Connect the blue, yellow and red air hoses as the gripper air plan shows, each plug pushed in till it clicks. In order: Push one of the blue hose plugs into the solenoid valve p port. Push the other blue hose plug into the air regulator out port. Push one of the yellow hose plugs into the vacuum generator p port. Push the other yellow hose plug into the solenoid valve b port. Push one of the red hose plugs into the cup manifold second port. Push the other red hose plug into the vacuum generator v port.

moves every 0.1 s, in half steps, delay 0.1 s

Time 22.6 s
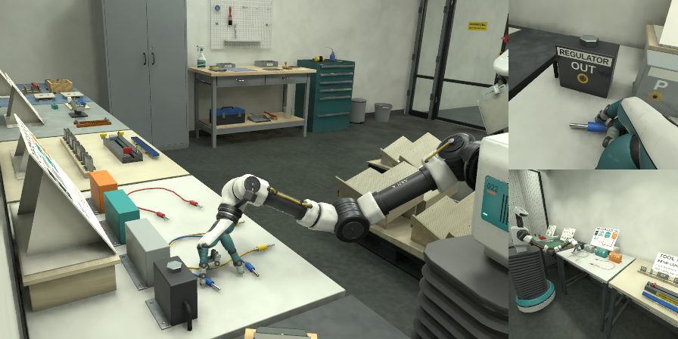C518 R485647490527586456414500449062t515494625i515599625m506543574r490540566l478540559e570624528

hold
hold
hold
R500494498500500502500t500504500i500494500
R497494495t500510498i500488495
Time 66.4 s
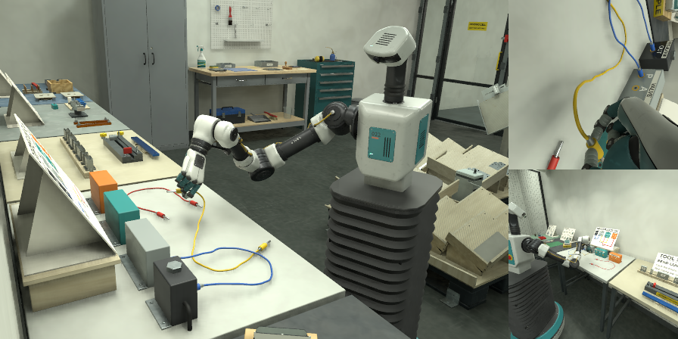C518 R445626574438578508531534411003t518534606i519559608m507545563r490543555l478542551e508622640

B487462525
B488465524
B489467523
B490469521
B491471519
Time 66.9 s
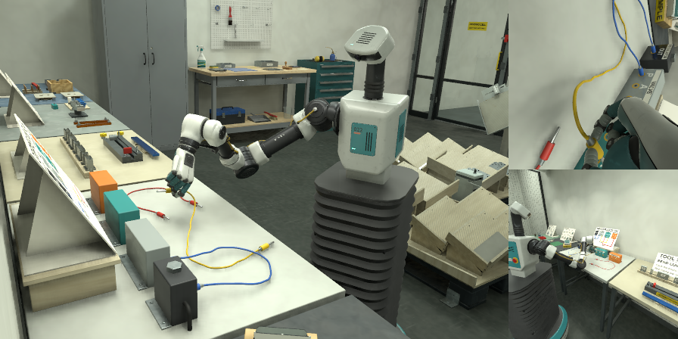C518 R438626574437578502539534414003t518534606i519559608m507545563r490543555l478542551e494622646

B491474517
B492477516
B493480514
B494482512
B495485510
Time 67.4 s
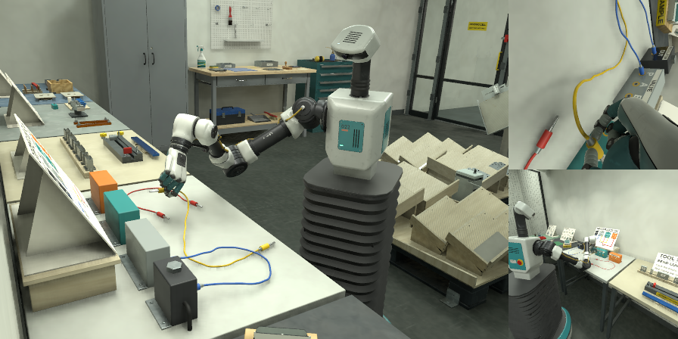C518 R432626574437578498544534417003t518534606i519559608m507545563r490543555l478542551e484622649

B496488508
B497492506
B498495503
hold
hold
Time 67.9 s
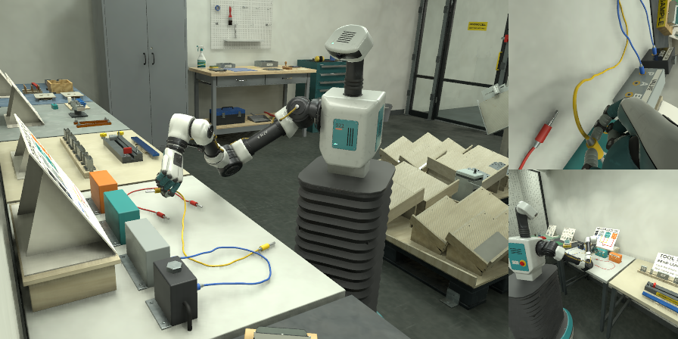C518 R430626574437578497546534418003t518534606i519559608m507545563r490543555l478542551e479622650

hold
hold
R498506506
R494518508
R487540515501500498500
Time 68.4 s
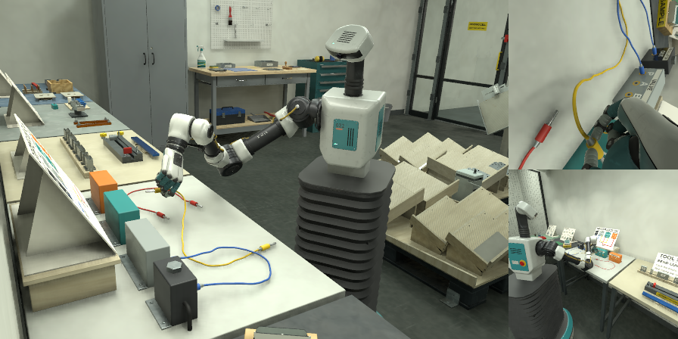C518 R429627574437578497546534418003t518534606i519559608m507545563r490543555l478542551e479622651

R479558519
R471570524502498497500
R468574524502498497500
R468574521503498495500
R468574521
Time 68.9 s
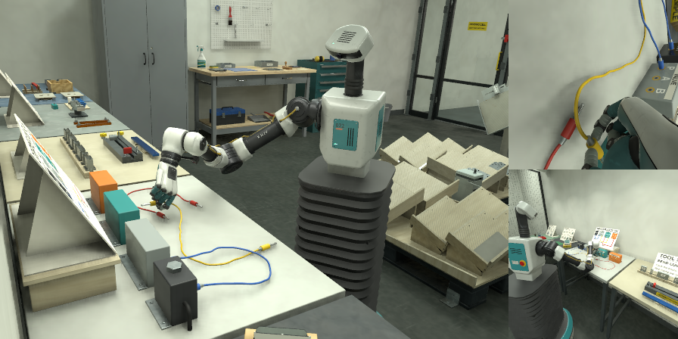C518 R424641578439579498548534419003t518534606i519559608m507545563r490543555l478542551e479623658

R470564518
R474554516
R476560517503500500500t500510494i501490495l501500500
R476564517t500513493i502488495
R477564515t501514492i503487494
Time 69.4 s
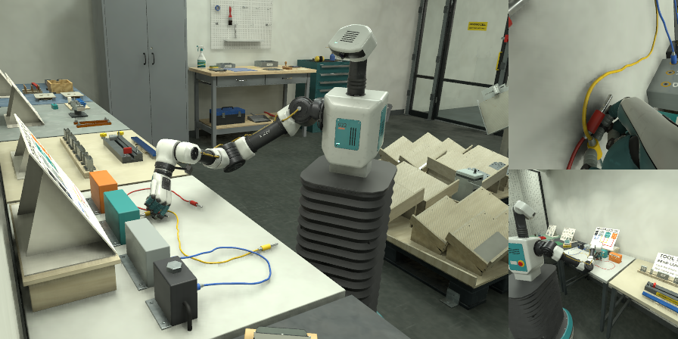C518 R419649580440580494549531419004t519533606i519558606m507545563r490543555l478542551e480623661

R491508496501500498500t501516491i503485493
hold
hold
Rt500517490
hold
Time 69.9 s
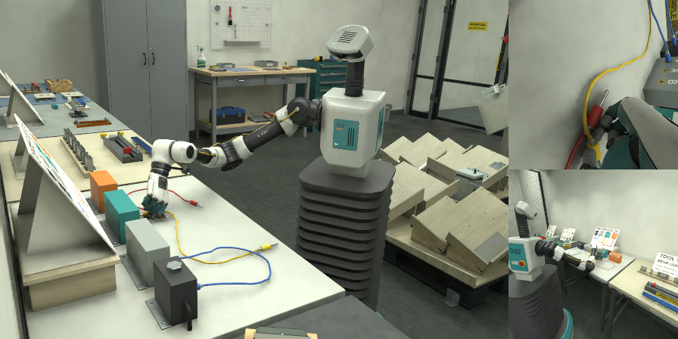C518 R417650580443581491551527418004t520533607i519558606m507545563r490543555l478542551e478621662

hold
R503506502503500502500
hold
R503502502
hold
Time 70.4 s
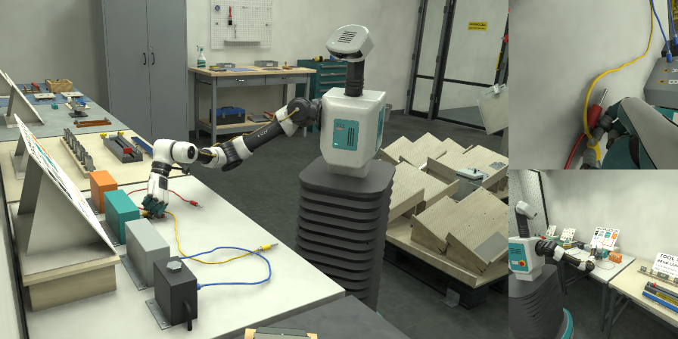C518 R417649580441581492550528418004t520533607i518558607m507545563r490543555l478542551e479622662

R502500501
R502498501
R502496501
Rt501519488i504483489
hold
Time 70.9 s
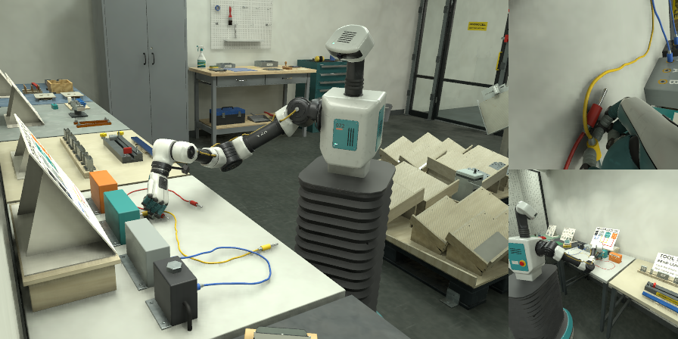C518 R417649580441581492550529419004t520533607i518558607m507545563r490543555l478542551e479622661

hold
R506492499499498502500t500519488
R510482497498494503500t500515491i503486492
R510472492496486509500t499510494i502490495m500500499l500500499
R510464490494480513500t499508495i502492496
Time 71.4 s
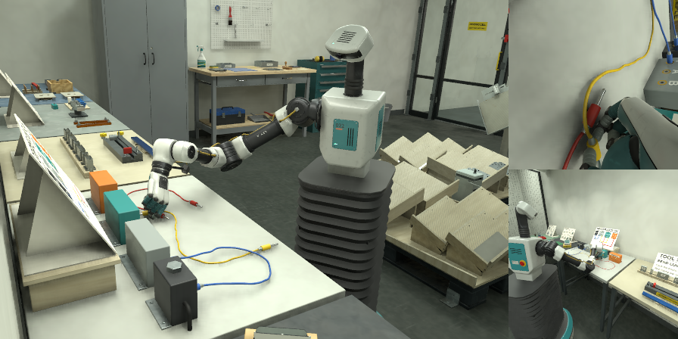C518 R418648579441580491551529419004t520533607i518558607m507545563r490543555l478542551e478621662

R502466487494480513500
R493472485494486508500
R486484485
R485492487
R485494490
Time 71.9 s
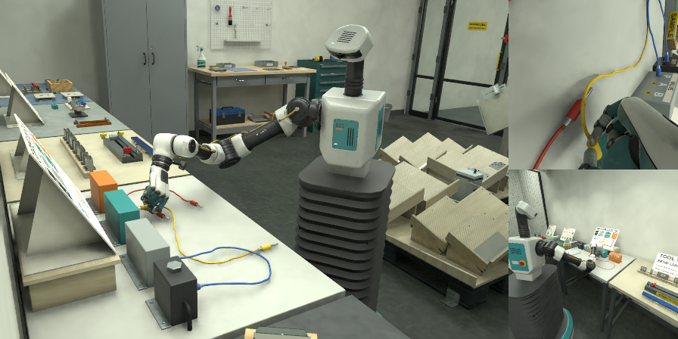C518 R417642576437575480559530425004t519533606i520558607m507545562r490543555l478542550e477619662

R487496491
R487496491499500502500
R485496490497500505500
R484496488493498510500t499509496i501490495m500500501l501500501
R484496488491494513500t499508496i500491495
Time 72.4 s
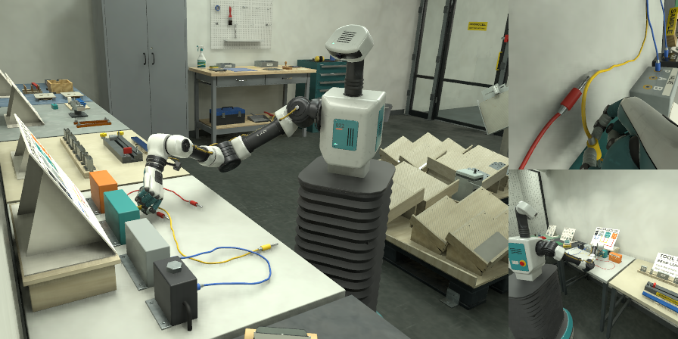C518 R412642573436574480558530424004t520533606i520558607m507545562r490543555l478542550e478620656

R481496489491494513500
R478496487t499510495i502489494
R478496487t499512494i503488493
R476496486t499514493i503486492
R478496487t498516492i500485492
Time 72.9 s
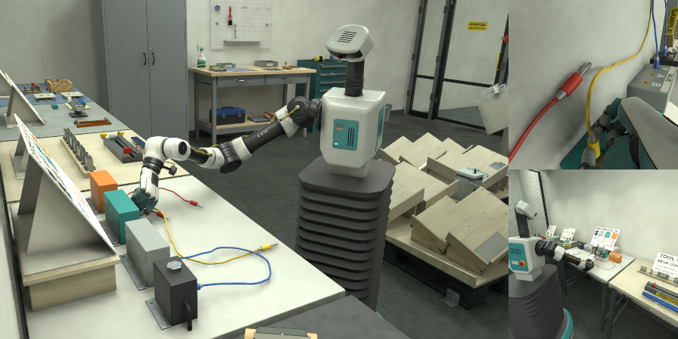C518 R408642570432569474559530425003t521533606i522557606m507545563r490543555l478542551e478621653

R482496487t499517491i498484491
R488490489t499516492i502484490
R490488490t499516491
hold
hold
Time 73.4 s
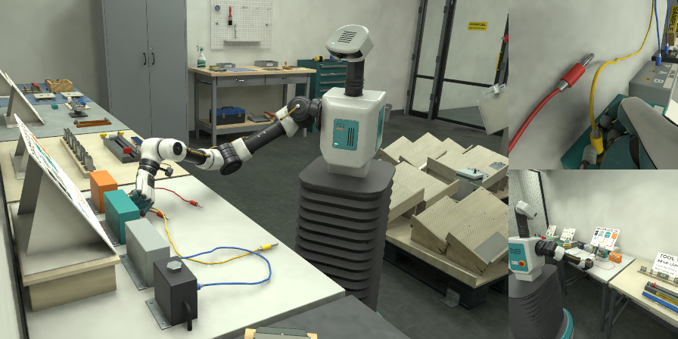C518 R406643569432568474559530425000t522536604i519557606m507545563r490543555l478542550e478621650

Rt499515493i503484491
R497492498t499507497i502492496
R502496501t500499500i500499500
Rt500497500i500502500
R504496501t500496501i499504500
R508494503501504498500t498494502i499507500m500499503r500498502l500498502
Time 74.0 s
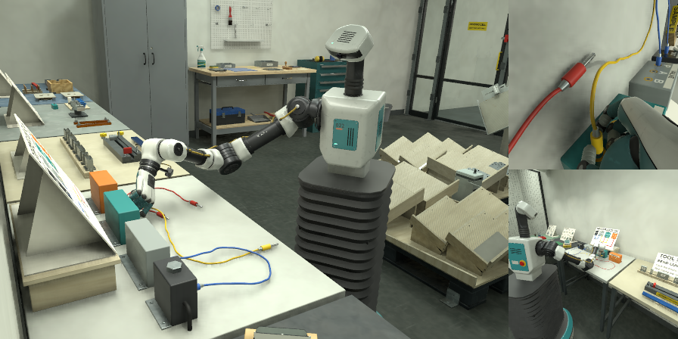C518 R406643569431568474559530425002t523534604i519558607m507545563r490543555l478542551e478621651

R513492506501506498500t496493503i498507500m500498507r500499504l500498504
R519492511501510498500t495496501m500498507r500498507l501498507
R524490514500512500500t497500500m500499507l500500504
R526490516500512500500i500500501m500500505r500500504l500500502
R526490516500512500500r500500502l500500502
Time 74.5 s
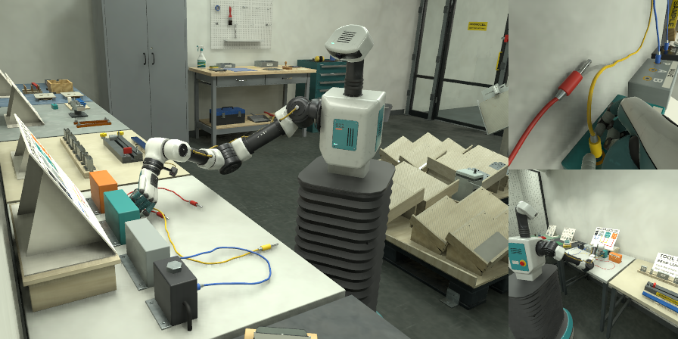C518 R408642571431568478555530422012t518527606i517566607m507543570r490541562l479540556e479622655

R522492513501510498500r500500502l501499503
R519492508500508500500
R511494505r500500502
R506496502500502500500m500500501r500499501
Rr500499501
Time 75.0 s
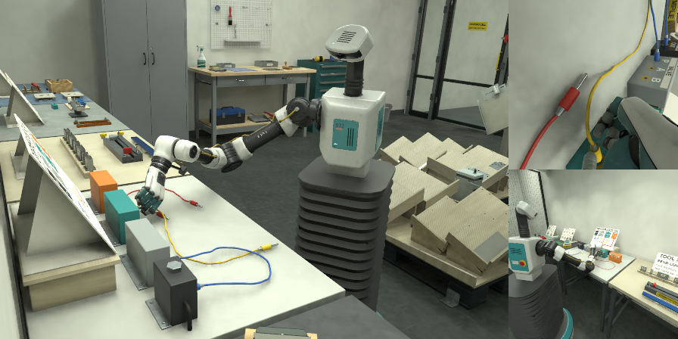C518 R413641574429568483549530418011t518529606i518566608m507543574r490541565l479539559e479622661

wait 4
R504494501
hold
R504496501
hold
hold
hold
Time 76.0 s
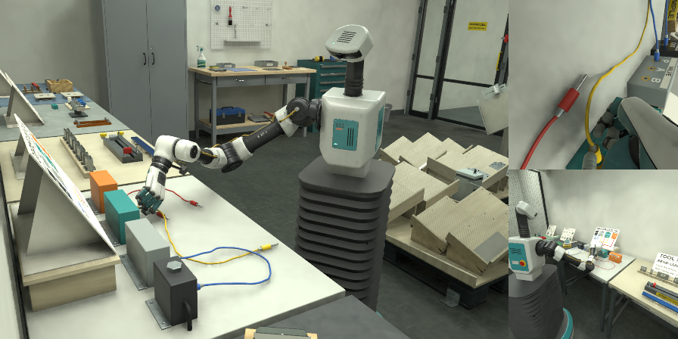C518 R413641574429569483548530418011t518529606i518566608m507543574r490540566l479539559e479622660

Rt499505500i500495500
hold
Rt500504500i501495500
Ri501495500
Rt500501500i500495500
Rt500498500i500495500
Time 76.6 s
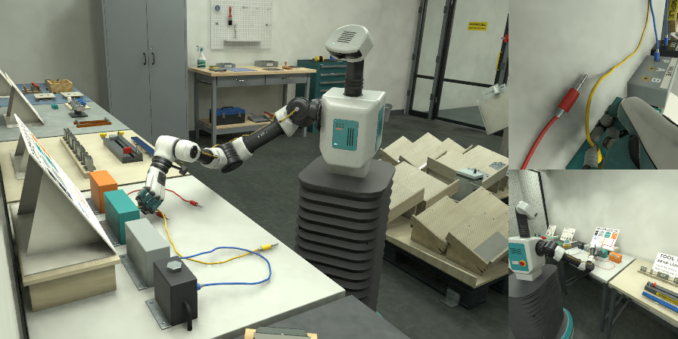C518 R413641574429569483549530418002t518533606i519559608m507543574r490540566l479539559e479622660

Rt500496500i501495500
Ri500497499
Rt500503499i500498498m500500499
Rt501508498i501495496m500500497r500500497l500500498
Rt501512495i502492494
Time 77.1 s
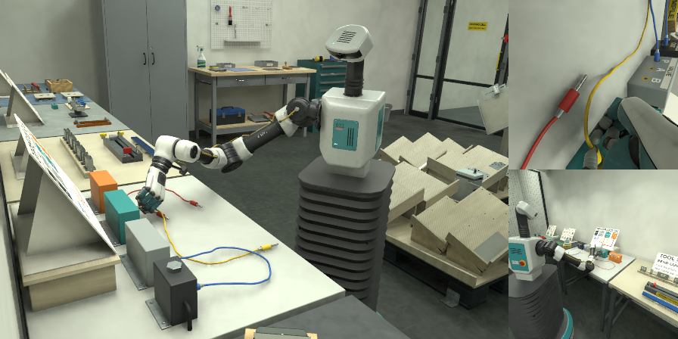C518 R413641574429569483549530418002t518532606i519555608m507543574r490540566l479539559e479622660

Rt501510496i502491495m500500497r500500497l501500497
Rt501510495i502490494m500500497r500500497l501501497
Rm500500497r500500497
R500496500i501489494m500500497r500500497l500500498
R497496498m500500497r500500497l500500498
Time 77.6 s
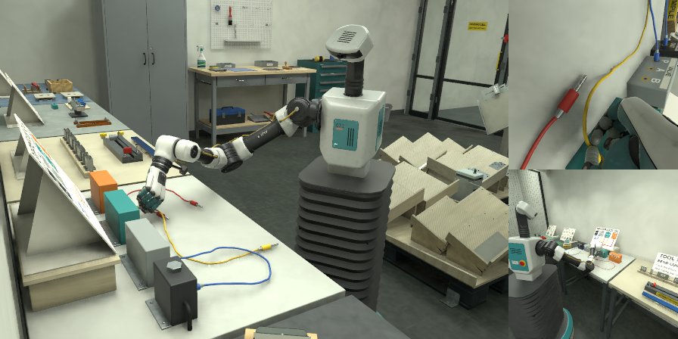C518 R413641574429569483548530418000t518536606i519554607m507543569r490540561l479540555e479622660

R493496495t501510495m500500497l500500498
R487498494
R482498490i502490495m500500497r500501498l500501498
R480498491
R476500488
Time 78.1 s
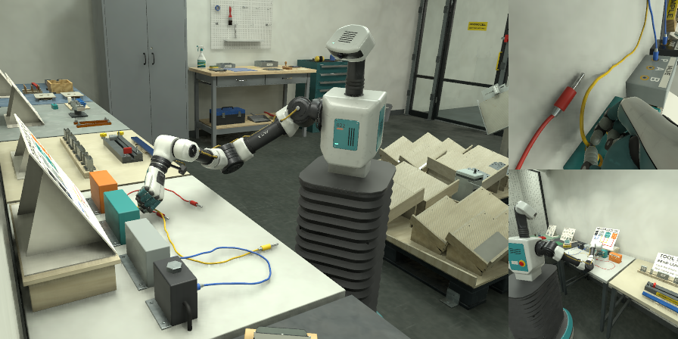C518 R412641573430569483549530418000t519535606i519553607m507543565r491540558l479540552e479623658

R474502489i502491496m500501499r499501499l500501499
R474502489
R477502491
R481502492m500501499r500502499
hold
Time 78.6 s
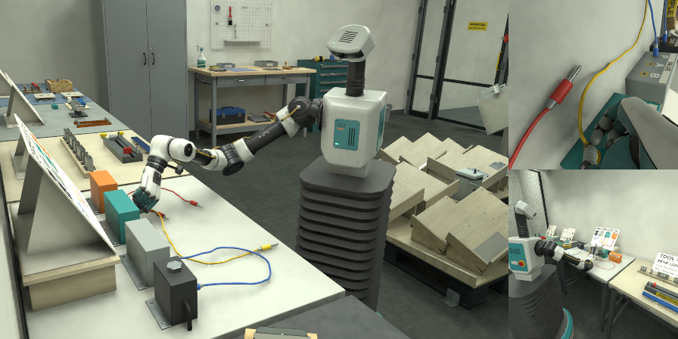C518 R410640571430569483549530418000t521535605i519554606m507544563r490542556l478541551e480623653

hold
R492500497t498508497i501493497
R500496500t499503499i500497499
R502496501t500499500i500501500r500499500
R503494500t500496500i499503500
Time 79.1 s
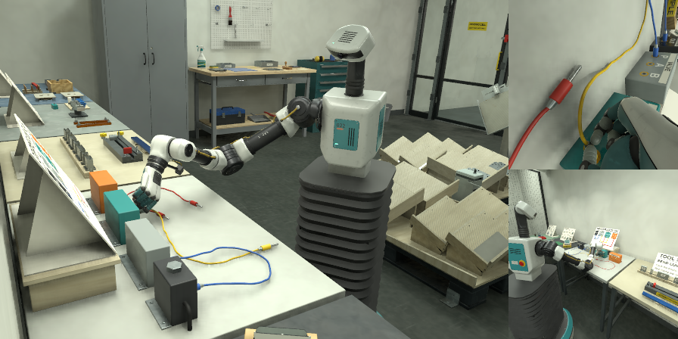C518 R410640571429569483548530418000t521535605i519554607m507545562r490543556l478541551e479623654

R510486502t500494501i499505500
R523474502500500500500t498491501i498512501m500499505r500500503l500499504
R538458495503502495500t497495501m500499506r500499504l500499503
R548446480506504487500t497498501i499506501m500500506r500498507l501498506
R559450461511506478500m499500506r500500504l500500503
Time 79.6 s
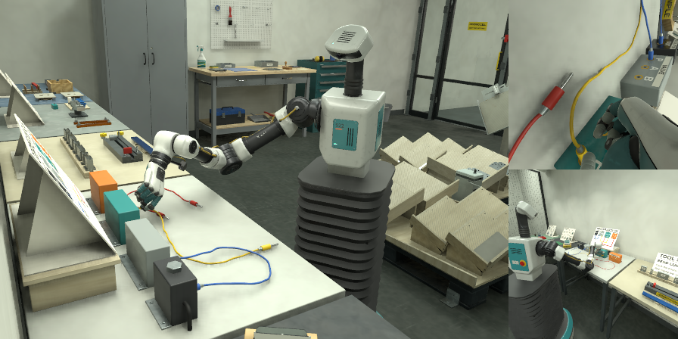C518 R414636571430570485548530418012t519527606i518565607m507544567r490541559l478540554e479622655

R565462446514508473500t499501500m499500506r500500504l500500503
R569476436517510468500m500499505r500500502l500500502
R569480433519510467500m500500502r500500502
R567486432519510467500m500500501r500500502
R566490434519512469500l501500501
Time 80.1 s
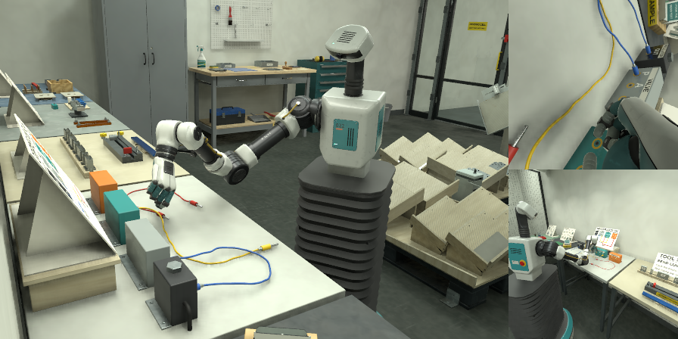C518 R430630558449586499550528418011t518528606i517566608m506543574r490541564l478540558e485622628

R564494433519514469500r500499501
R564494433519514469500
R566494431519514469500
R566496434518514471500l500499501
R571498437516514470500
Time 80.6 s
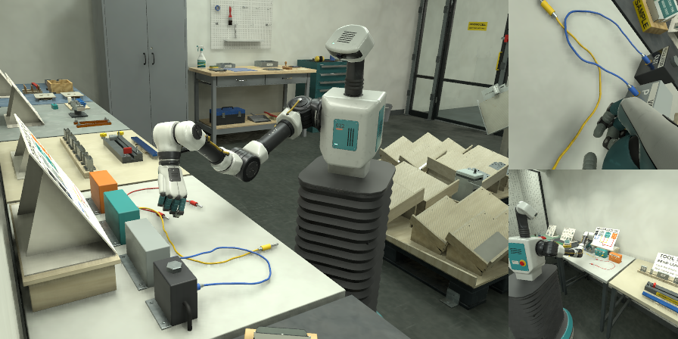C518 R446629542474595518548529417011t518528606i517566608m506543574r490540566l479540559e494610603

R574498444514514470500
R580498449510514468500
R585500455507512469500
R590502463504508466500
R591504471503506465500
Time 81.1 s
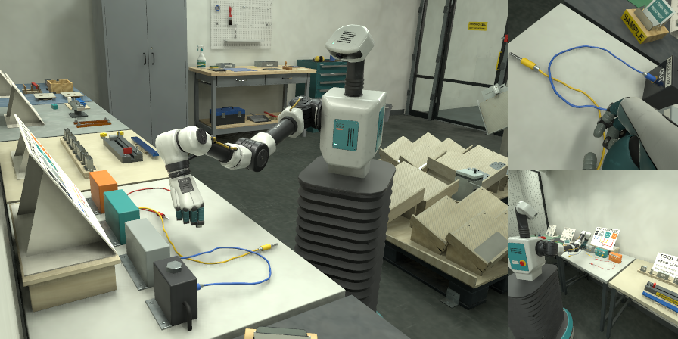C518 R465630529502596529546525415011t518528606i517566608m506543574r490540566l479539560e501598592

R594504478498504464500
R596508482496502463500
R600510487496500463500
R595512491497498466500
R589516495496496470500
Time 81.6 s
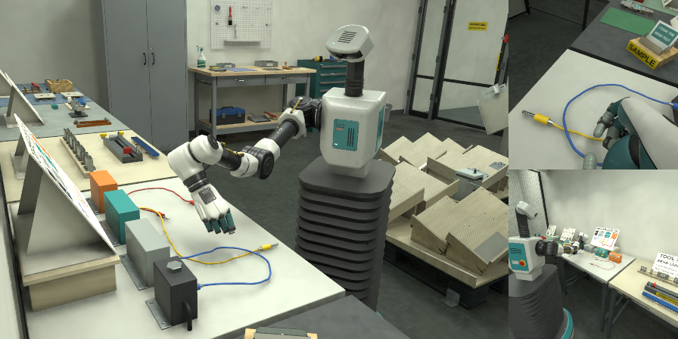C518 R489632524530591528550510414011t518528606i517566608m506543574r490540566l479539560e506604591

R576518500496496475500
R554516504497498483500
R533514506500500490500
R517506504
hold
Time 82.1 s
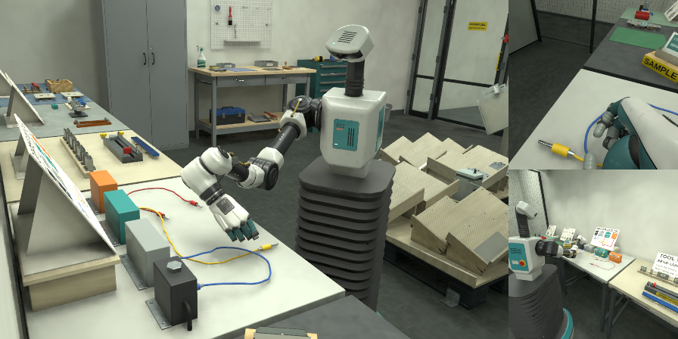C518 R503637524543586527552501415011t518528606i517566608m506543574r490540566l479539560e510615594

hold
R503498502
hold
R507502505
R514508508
R526522516
R538534522
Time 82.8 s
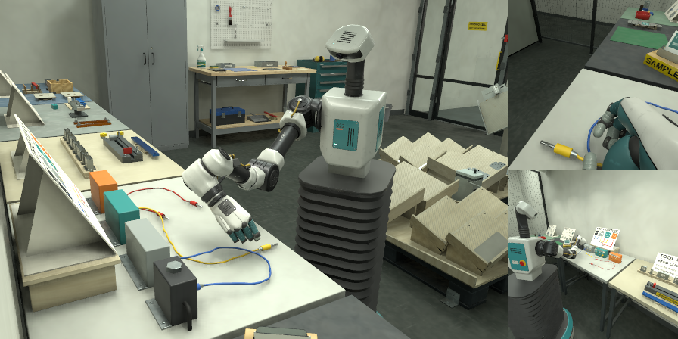C518 R504638524543586527552500415011t518528606i517566608m506543574r490540566l479539560e511617595

R542540524
R537540521498500499500
R524534514
R515530510
R510522507
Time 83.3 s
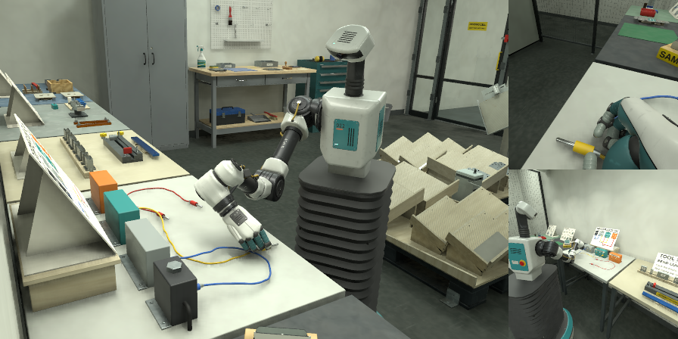C518 R512647529544586526552500415011t518528606i517566608m506543574r490540566l479539560e516628600

R507516505
R504508501
hold
hold
hold
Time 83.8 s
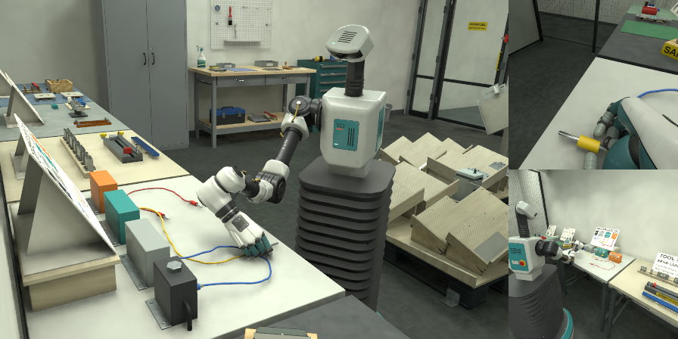C518 R512651529544586526552499415011t518528606i517566608m506543574r490540565l479539560e517630601

Rr499501501
Rt500505500i501495500r500500501
hold
hold
Ri500495500
Rt500499500i500495500
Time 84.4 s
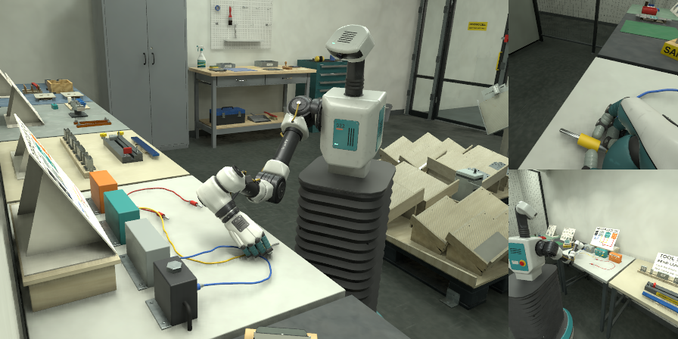C518 R512651529544586526552499415005t518533606i518561608m506543574r490540566l479539560e517630601

Rt500498500i500499500
Rt500502498i500497498m500500499r500501499l500501499
Rt500506497i501495497m500500497r500500497l501500497
Rt500507497i501493497
Rm500500497r500500497l501500497
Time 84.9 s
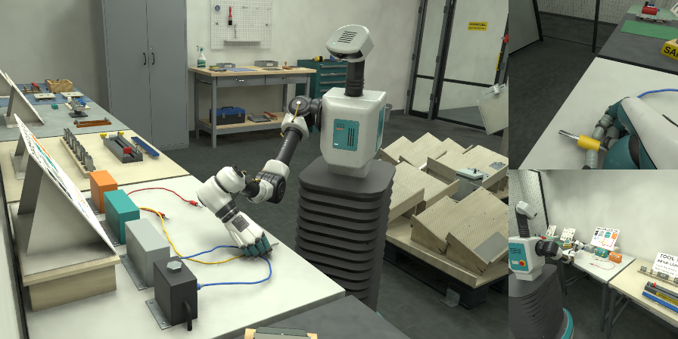C518 R512651529544586526552500415003t518533606i518559607m506544573r490540565l479539559e517630601

Rt501506498m500500497r500500497l501500497
Rm500500497
Rm500500497r500500497l500500498
hold
Ri501493497m500500497r499500497l500500498
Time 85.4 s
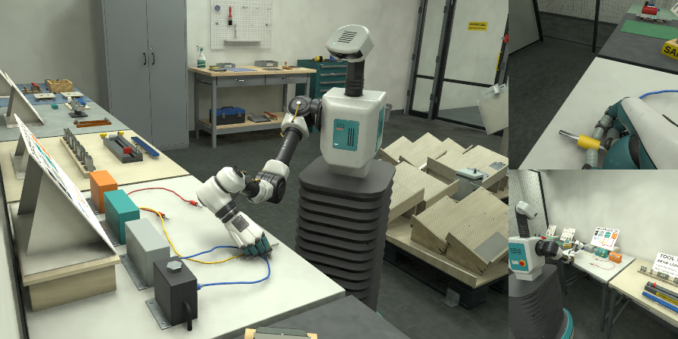C518 R512651529544586526552500415002t518534606i518558608m506544567r491540560l479539554e517630601

hold
Rm500500497r500501498l500501498
R503498502
hold
Rm500501499r499501499l500501499
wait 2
Rr500502499l500501499
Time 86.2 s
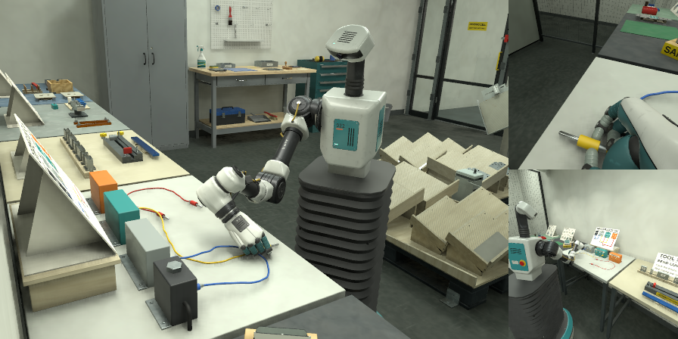C518 R513651529544586526552499415003t518534606i518558608m506545563r490541556l478541551e517630602

R503492502t501511495i502489494m500500501r500501500l500501500
R503480502t502518490i504483489
R495470514502502501500t502520489i504481488
R480468535502506501500m500500499r500501500
R465470549503516500500
R454470548506528499500
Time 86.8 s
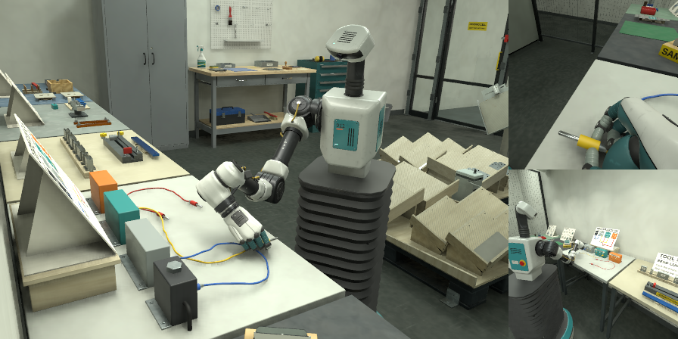C518 R511647532544586526551500414002t517534606i519558608m506545564r490542556l478542551e516630603

R453470533508536499500
R456472518508538499500
R462476505508538499500
R466480500508540499500
R466482496507540497500
